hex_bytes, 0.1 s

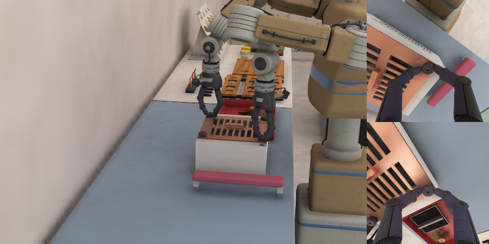R 94 655 1881, 0 100 0, -72 0 69, 24, tips 0 -20 146, 0 20 146. L 247 656 1664, 0 100 0, 41 0 -91, 25, tips 0 21 146, 0 -21 146. Base. Camera 1576, 0 35 94, 100 0 0

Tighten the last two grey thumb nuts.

8037FD7F67E78047C0DE580080F8008007DC8017FA7F88028107EE7DDDB38007D480080081D800800800800
